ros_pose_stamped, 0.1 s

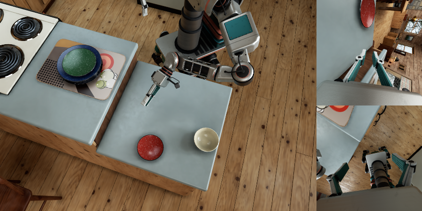R 416 52 365, 0 0 -100, 0 -100 0, 144. L 581 473 141, 79 35 -50, 45 21 87, 24. Camera 762 1001 1288, -18 -38 -91, -90 44 0
right_pose: {position: {x: 0.4157, y: 0.0519, z: 0.3648}, orientation: {x: -1.000, y: 0.000, z: 0.000, w: 0.000}}
right_gripper: {position: 0.1439}
left_pose: {position: {x: 0.5806, y: 0.4732, z: 0.1407}, orientation: {x: 0.471, y: 0.726, z: 0.419, w: 0.276}}
left_gripper: {position: 0.0240}

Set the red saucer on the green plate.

right_pose: {position: {x: 0.4157, y: 0.0520, z: 0.3649}, orientation: {x: -1.000, y: 0.000, z: 0.000, w: 0.000}}
right_gripper: {position: 0.1440}
left_pose: {position: {x: 0.5668, y: 0.5288, z: 0.1052}, orientation: {x: 0.410, y: 0.764, z: 0.439, w: 0.236}}
